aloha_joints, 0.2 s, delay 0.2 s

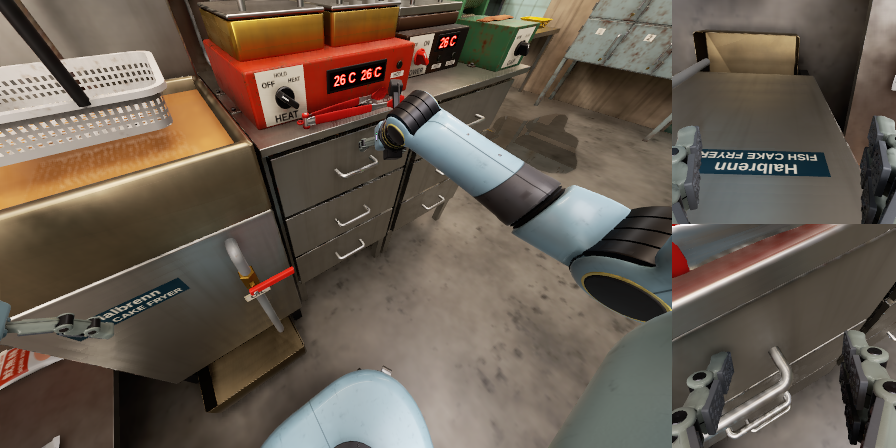R joints 3 21 101 -8 -59 -141, 533 -437 131, 67 -37 -65, -49 -87 0, 79. L joints 9 0 107 0 -112 0, 401 243 94, -1 1 -100, 0 100 1, 104. Torso joints 381. Camera 140 -43 445, 55 -36 -75, -55 -83 0
[0.153, 0.002, 1.862, -0.003, -1.954, -0.002, 1.00, 0.054, 0.364, 1.768, -0.140, -1.027, -2.459, 0.76, 0.381]

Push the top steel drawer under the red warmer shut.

[0.152, 0.002, 1.863, -0.004, -1.954, -0.002, 1.00, -0.115, 0.442, 1.946, -0.145, -1.062, -2.347, 0.77, 0.381]
